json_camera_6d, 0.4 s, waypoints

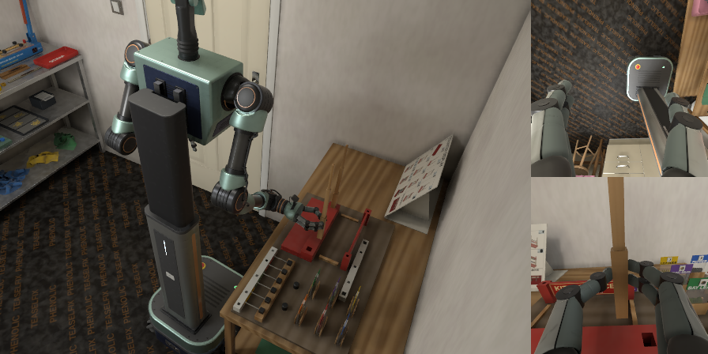R 212 171 1560, 88 34 -32, -46 57 -68, 14, tips 0 -15 145, 12 16 146, -12 16 146. L -381 -164 1884, -9 73 68, 81 45 -38, 126, tips 0 75 145, 12 -74 147, -12 -74 147. Base. Camera 1329, 5 -75 -66
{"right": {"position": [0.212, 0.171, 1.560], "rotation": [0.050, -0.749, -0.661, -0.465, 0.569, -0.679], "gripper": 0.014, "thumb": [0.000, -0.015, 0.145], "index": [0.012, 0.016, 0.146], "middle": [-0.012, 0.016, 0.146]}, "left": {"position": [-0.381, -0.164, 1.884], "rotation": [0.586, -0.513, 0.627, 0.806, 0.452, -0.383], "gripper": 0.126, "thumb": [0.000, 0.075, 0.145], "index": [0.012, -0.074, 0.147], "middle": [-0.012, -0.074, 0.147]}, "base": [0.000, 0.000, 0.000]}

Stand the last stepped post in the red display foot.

{"right": {"position": [0.210, 0.171, 1.560], "rotation": [0.052, -0.750, -0.660, -0.462, 0.567, -0.681], "gripper": 0.000, "thumb": [0.000, 0.005, 0.136], "index": [0.012, -0.001, 0.139], "middle": [-0.012, -0.001, 0.139]}, "left": {"position": [-0.383, -0.164, 1.884], "rotation": [0.585, -0.514, 0.627, 0.807, 0.450, -0.383], "gripper": 0.126, "thumb": [0.000, 0.075, 0.145], "index": [0.012, -0.074, 0.147], "middle": [-0.012, -0.074, 0.147]}, "base": [-0.049, 0.018, -0.001]}
